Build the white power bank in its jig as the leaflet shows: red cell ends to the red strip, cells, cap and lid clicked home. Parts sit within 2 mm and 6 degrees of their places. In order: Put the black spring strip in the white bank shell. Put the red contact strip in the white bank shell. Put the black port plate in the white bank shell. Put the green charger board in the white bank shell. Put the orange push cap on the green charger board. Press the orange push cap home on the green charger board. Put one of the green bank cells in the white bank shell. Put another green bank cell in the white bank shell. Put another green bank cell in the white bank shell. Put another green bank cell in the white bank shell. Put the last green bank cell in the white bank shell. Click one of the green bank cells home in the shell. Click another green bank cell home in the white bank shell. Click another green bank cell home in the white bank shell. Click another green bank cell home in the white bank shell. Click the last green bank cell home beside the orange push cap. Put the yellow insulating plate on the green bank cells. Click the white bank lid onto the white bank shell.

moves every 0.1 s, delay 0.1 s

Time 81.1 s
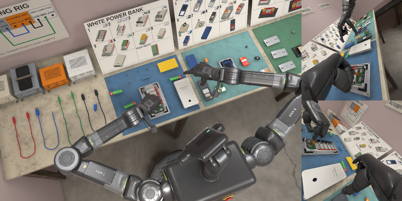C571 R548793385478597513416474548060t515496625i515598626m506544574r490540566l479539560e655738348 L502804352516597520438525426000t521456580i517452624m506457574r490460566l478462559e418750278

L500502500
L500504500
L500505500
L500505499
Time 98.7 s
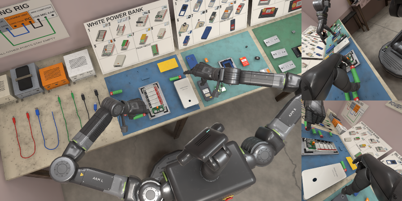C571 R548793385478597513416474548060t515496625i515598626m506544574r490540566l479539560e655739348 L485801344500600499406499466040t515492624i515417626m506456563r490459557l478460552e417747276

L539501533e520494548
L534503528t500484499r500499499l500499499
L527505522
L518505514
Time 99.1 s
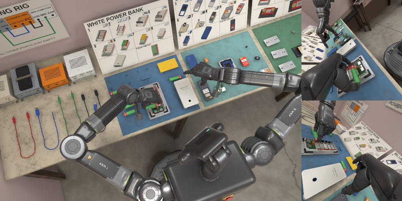C571 R549793385477597513416474548060t515496625i515598626m506544574r490540566l479539560e655739348 L500803357500600499406499466040t515492624i515417626m507455563r490458556l478458551e425746293

L509504507
L503502502
L501500500
hold
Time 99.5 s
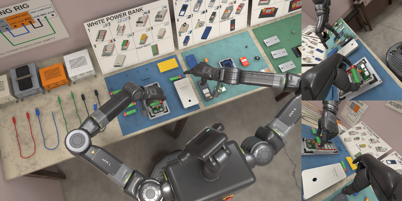C571 R548793385477597513416474548060t515496625i515598626m506544574r490540566l479539560e655739348 L502804358500600500406500466040t515492624i515417626m507455563r490458556l478458551e427746296

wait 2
L500500499500499500500
L500502499
L500504498
L500506498
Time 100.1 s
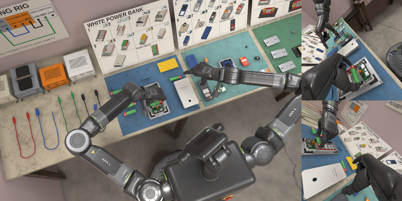C571 R548793385477597513416474548060t515496625i515598626m506544574r490540566l479539560e655739348 L502805358500600500406500465040t515492624i515417626m507455563r490458556l478458551e427747296

L500506499
L500504499
hold
hold
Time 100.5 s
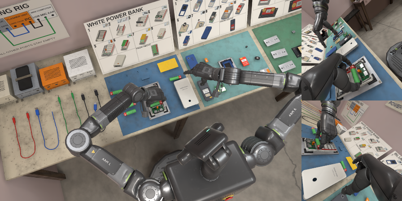C571 R548793385477597513416474548060t515496625i515598626m506544574r490540566l479539560e655739348 L502807358500600500406500465040t515492624i515417626m507455563r490458556l478458551e427748296

hold
L500500499t501492500i501508500
Lt500499500i500501500
Lt500501500i500499500
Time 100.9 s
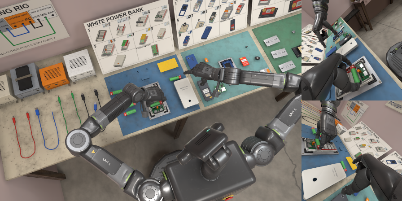C571 R548793385477597513416474548060t515496625i515598626m506544574r490540566l479539560e655739348 L502808358500600500406500465041t515492625i515417626m507455563r490458556l478458551e426748296

L500499499t500502500i500499500
L500496499t500502500i500498500
L499492499t500503500i500497500
L497489499t500508500i500490500m500501504r500500503l501502502
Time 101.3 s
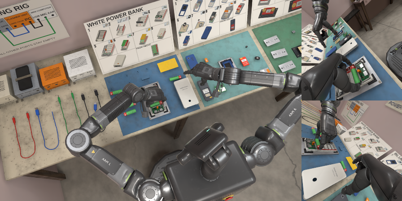C571 R548793385477597513416474548060t515496625i515598626m506544574r490540566l479539560e655739348 L502807358500600500406500465044t515494624i515415626m507455563r490458556l478458551e426747296

L493490499t500511500i500487500m500502507r500501504l501502503e497494494
L484493499500499500500t500508500i500490500m500502507r500502508l501502506e495497491
L474497499m500500506e491501485
L462499499m500499505e488506480
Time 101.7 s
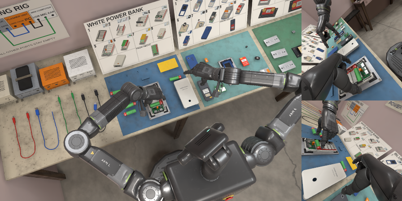C571 R549793385477597513416474548060t515496625i515598626m506544574r490540566l479539560e655739348 L498804358500600500406500465060t515505625i515402626m507457570r490460562l479461556e424746292

L454499499500499500500r500500502l500500502e487507477
L450501499r500500502l500500502e488507477
L452502499500499500500e490506479
L460503499
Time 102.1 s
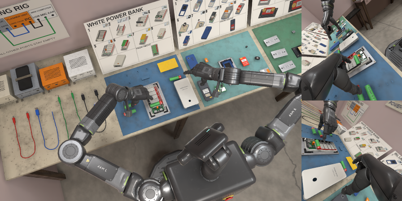C571 R548793385478597513416474548060t515496625i515598626m506544574r490540566l479539560e655739348 L479804358500600500407500464061t515505625i515401626m507456574r490460566l479461559e420749283

L470505499l500500501
L482505499
L491503500
hold
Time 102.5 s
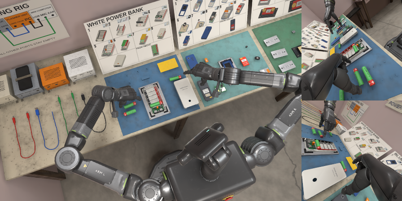C571 R548793385478597513416474548060t515496625i515598626m506544574r490540566l479539560e655739348 L468807358500600500407500463061t515505625i515402626m507456574r490460566l478461560e418751280

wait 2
L500499499
Lt500498500i500502500
L500501499500498500500t500496500i500504500
L501504499t500496500
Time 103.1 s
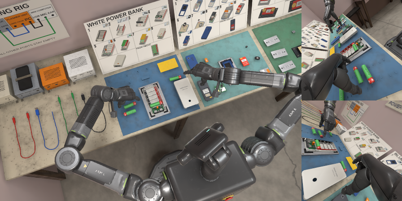C571 R548793385478597513416474548060t515496625i515598626m506544574r490540566l479539560e655739348 L468807358500600500407500463058t515503625i515404626m507456574r490460566l478461560e418751280

L501510498500498500500t500496500i500503500
L500513498501498500500t500496500i500503500
L500512499
L500507499t500499500i500500499
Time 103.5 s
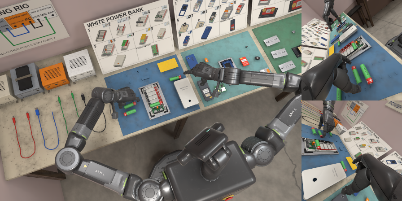C571 R548793385478597513416474548060t515496625i515598626m506544574r490540566l479539560e655739348 L468811358500600500408500460051t515498625i515407626m507456574r490460566l478461560e418753279

Lt500498500i500502500
Lt500492500i500508500m500500498r500500498l500500498
Lt500500499i500501500m499500500r499500500l501500500
Lt500502500r500500501
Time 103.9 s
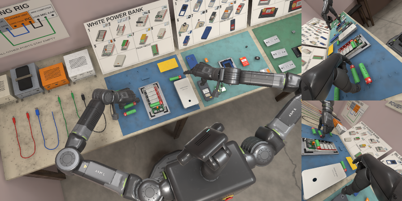C571 R548793385478597513416474548060t515496625i515598626m506544574r490540566l479539560e655739348 L468812358500600501408500460044t515494625i515412626m507456573r490460565l478461559e418753279

Lm500500501r500500501l500500501
Lt500498500i500501500
Lt500496500i500505500
Lt500496500
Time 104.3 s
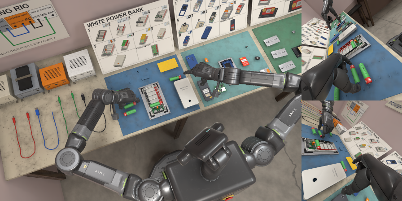C571 R548793385478597513416474548060t515496625i515598626m506544574r490540566l479539560e655739348 L468812358500600500408500460045t515494624i515413625m506456574r490460566l478461560e418753279

Lt500496500i500505500
Lt500496500i500505500
Lt500496500i500505500
Lt500499500i500502500
Lt500493500i501507500m500500499r500500498l501500499
Lt500487499i501513499m500500497r500500497l501500497
Lt501485499i501515499r500500497
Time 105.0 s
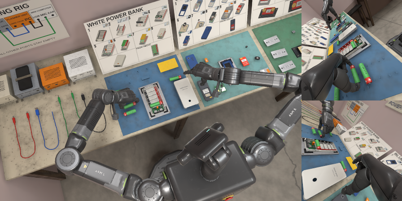C571 R548793385478597513416474548060t515496625i515598626m506544574r490540566l479539560e655739348 L468812358500600500408500460040t515492624i515416625m506456573r490460565l479461558e418753279

Lt501484499i501515499m500500497r500500497l501500497
L500498499i501516499m500500497r500500497l501500498
L500495499m500500497r500500497l500500498
L501488500m500500497r500500497l500500498
